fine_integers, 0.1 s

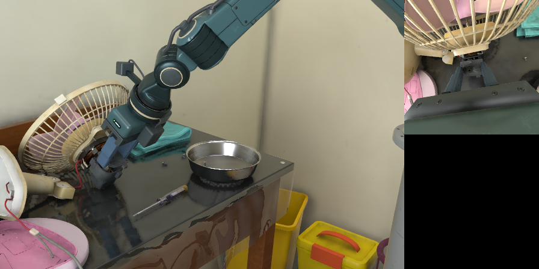R 619 30 75, 45 -35 -82, -62 -78 0, 41. Camera 537 856 426, -8 -93 -35, -100 7 4
61860,3016,7480,26691,-9334,8367,4062

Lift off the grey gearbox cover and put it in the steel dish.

61442,3316,8179,26685,-9333,8345,3852
